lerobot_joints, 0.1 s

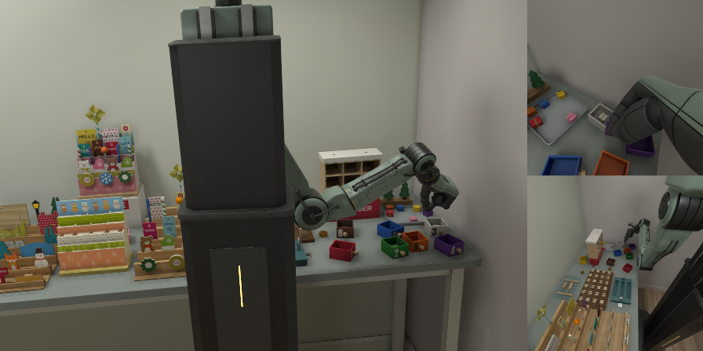R joints 80 20 96 23 -82 8, 303 -573 124, 40 15 -90, 26 -96 -5, 0, tips 19 46 149, 22 66 150, 8 54 79, -13 51 71. Torso joints 665. Base. Camera -1219 -98 781, 94 3 -33, 1 -100 -5
{"j1.pos": 80.4, "j2.pos": 20.5, "j3.pos": 95.9, "j4.pos": 23.1, "j5.pos": -81.9, "j6.pos": 7.6, "grip.pos": 0, "thumb_x.pos": 19.2, "thumb_y.pos": 45.8, "thumb_z.pos": 148.9, "index_x.pos": 22.1, "index_y.pos": 66.2, "index_z.pos": 149.9, "middle_x.pos": 7.7, "middle_y.pos": 53.6, "middle_z.pos": 79.3, "ring_x.pos": -13.4, "ring_y.pos": 50.7, "ring_z.pos": 70.5, "t1.pos": 665.4, "forward.pos": 0.0, "left.pos": 0.0, "turn_left.pos": 0.0}

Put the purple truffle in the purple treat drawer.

{"j1.pos": 85.9, "j2.pos": 23.9, "j3.pos": 87.1, "j4.pos": 27.8, "j5.pos": -81.2, "j6.pos": -2.1, "grip.pos": 0, "thumb_x.pos": 20.1, "thumb_y.pos": 52.0, "thumb_z.pos": 146.8, "index_x.pos": 22.9, "index_y.pos": 60.6, "index_z.pos": 148.0, "middle_x.pos": 7.7, "middle_y.pos": 53.5, "middle_z.pos": 79.2, "ring_x.pos": -13.4, "ring_y.pos": 50.9, "ring_z.pos": 69.7, "t1.pos": 665.4, "forward.pos": 0.1, "left.pos": 0.0, "turn_left.pos": 0.0}
